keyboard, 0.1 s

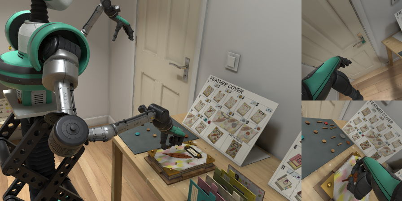R 114 594 949, -1 100 -1, 72 1 70, 1, tips 18 35 106, 18 57 108, 7 45 63, -10 42 56, -22 41 51. L -141 268 1569, 0 100 0, -81 0 -58, 96, tips 15 12 123, 21 -106 124, 4 -106 125, -13 -107 122, -28 -104 102. Base. Camera 651, 2 38 93, 100 -7 0

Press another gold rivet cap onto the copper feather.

R> d4 f3 s2 x1
